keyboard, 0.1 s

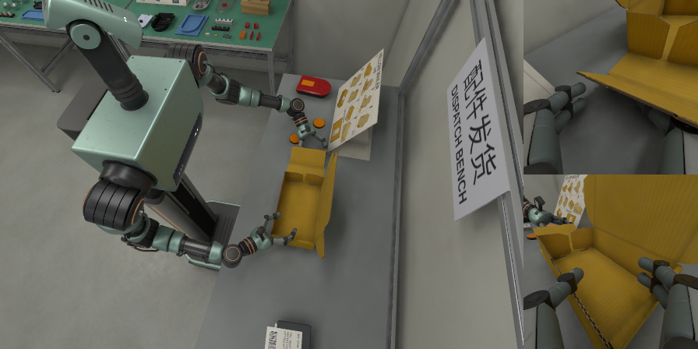R 4 984 313, 81 22 55, 58 -11 -81, 73, tips 0 -46 145, 12 44 147, -12 44 147. L 157 1050 660, 37 46 -81, -93 18 -32, 67, tips 0 43 146, 12 -41 147, -12 -41 147. Base. Camera 1076, -8 88 47, 100 9 0

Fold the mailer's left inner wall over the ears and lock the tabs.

R> z2 L> a2 r8 s6 k2 q2 j2 x1
